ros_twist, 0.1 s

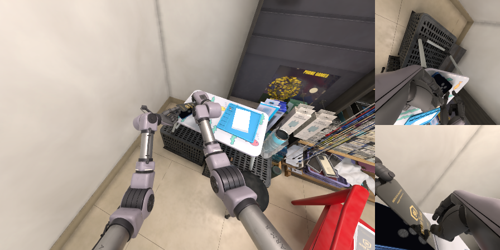R 826 -81 597, 51 14 -85, 82 23 53, 9, tips 15 35 124, 21 59 125, 5 59 126, -11 40 66, -27 38 60. L 744 26 625, 56 -81 20, -18 12 98, 0, tips 15 -40 125, 21 -53 125, 5 -54 125, -12 -43 56, -28 -40 51. Base. Head -3 53. Camera 234 -4 1150, 60 -3 -80, -5 -100 0

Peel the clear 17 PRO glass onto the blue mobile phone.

right_twist: {linear: {x: 0.012, y: -0.010, z: -0.005}, angular: {x: 0.00, y: 0.00, z: 0.00}}
right_gripper: {position: 0.015}
right_thumb: {thumb_x: 0.000, thumb_y: 0.000, thumb_z: 0.000}
right_index: {index_x: 0.000, index_y: 0.000, index_z: 0.000}
right_middle: {middle_x: 0.000, middle_y: 0.000, middle_z: 0.000}
right_ring: {ring_x: 0.000, ring_y: 0.000, ring_z: 0.000}
right_little: {little_x: 0.000, little_y: 0.000, little_z: 0.000}
left_twist: {linear: {x: 0.000, y: 0.000, z: 0.000}, angular: {x: 0.00, y: 0.00, z: 0.00}}
left_gripper: {position: 0.000}
left_thumb: {thumb_x: 0.000, thumb_y: 0.000, thumb_z: 0.000}
left_index: {index_x: 0.000, index_y: 0.000, index_z: 0.000}
left_middle: {middle_x: 0.000, middle_y: 0.000, middle_z: 0.000}
left_ring: {ring_x: 0.000, ring_y: 0.000, ring_z: 0.000}
left_little: {little_x: 0.000, little_y: 0.000, little_z: 0.000}
cmd_vel: {linear: {x: 0.000, y: 0.000}, angular: {z: 0.00}}
head: {pan: 0.00, tilt: 0.00}
